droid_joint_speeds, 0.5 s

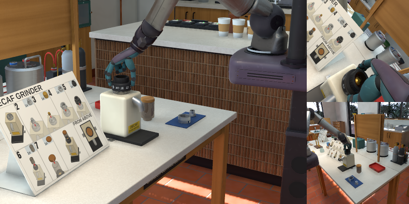R joints -44 58 -53 109 -65 -42 80, 568 73 209, 0 -1 -100, 95 32 -1, 67, tips 16 6 125, 23 89 126, 6 89 125, -9 41 58, -21 40 53. Torso joints 846. Base. Camera -216 1616 675, 37 -88 -30, -92 -39 1

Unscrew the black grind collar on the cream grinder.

[0.49, 0.21, 0.05, -0.64, -0.78, -1.11, -1.00, 0.45, 0.000, 0.000, 0.000, 0.000, 0.000, 0.000, 0.000, 0.000, 0.000, -0.002, 0.002, -0.003, -0.001, 0.003, -0.005, 0.000, 0.000, 0.000, 0.000]
